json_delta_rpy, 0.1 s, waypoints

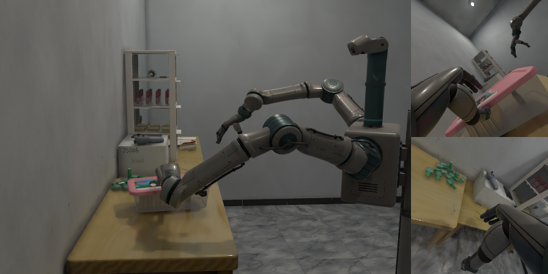R 648 -168 154, 0 0 -100, 100 9 0, 93, tips 15 -10 122, 21 103 119, 4 105 123, -13 105 119, -28 101 98. L 637 367 104, 46 -64 -62, -38 49 -79, 45, tips 15 -18 122, 21 -77 123, 4 -78 122, -13 -78 120, -27 -80 107. Camera -40 1522 487, 43 -89 -17, -90 -43 0

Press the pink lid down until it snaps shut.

{"right": {"position": {"x": -0.5, "y": -0.5, "z": 0.8}}, "left": {"position": {"x": 11.8, "y": -16.4, "z": -0.1}, "rotation": {"roll": -0.5, "pitch": -0.6, "yaw": -0.3}, "thumb": {"thumb_x": -0.3, "thumb_y": 1.4, "thumb_z": 0.1}, "index": {"index_x": -0.1, "index_y": 0.0, "index_z": 0.0}, "middle": {"middle_x": 0.0, "middle_y": -0.2, "middle_z": 0.0}, "ring": {"ring_x": -0.2, "ring_y": 0.7, "ring_z": -0.7}, "little": {"little_x": 0.0, "little_y": 0.0, "little_z": 0.1}}}
